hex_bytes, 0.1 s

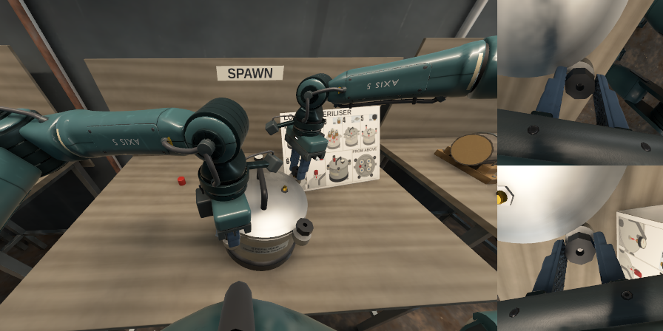R 136 293 361, 0 100 -1, -29 1 96, 31. L -33 292 177, 0 100 0, 28 0 -96, 31. Base. Camera 475, 0 60 80, 100 0 0

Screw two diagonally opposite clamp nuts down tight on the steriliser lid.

800800800800800800C20800800800800800800C1C800800800
